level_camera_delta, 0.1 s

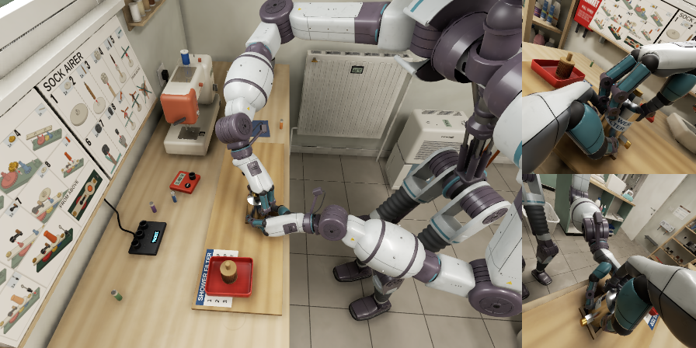R 5 750 575, 1 100 2, 49 1 -87, 49, tips 15 19 152, 32 85 154, 6 92 154. L 4 808 567, -54 46 70, 79 0 61, 31, tips 21 -25 152, 21 -97 155, 9 -56 78. Camera 850, 1 74 68, 100 -1 0

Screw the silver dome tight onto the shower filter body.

R497500497498517501485t509535493i498481494m500486496 L500501502500499500485t503471493i505535492m500500500
